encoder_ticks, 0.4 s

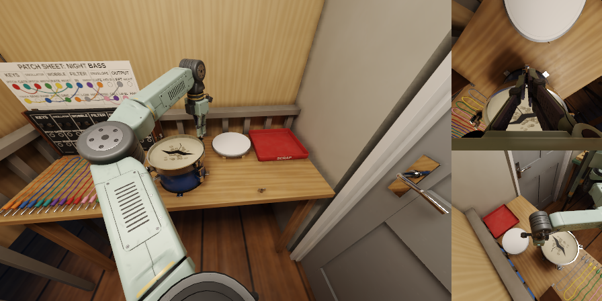R joints -29 110 84 67 74 102 13, 826 -72 176, 0 0 -100, -81 -59 0, 3. Torso joints 612. Head -16 39. Camera 238 -24 533, 75 -21 -63, -28 -96 0
1723,3294,3008,2809,2892,3214,2195,3,612,1866,2491

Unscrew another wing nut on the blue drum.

1724,3306,3026,2806,2873,3205,1933,20,612,1866,2491
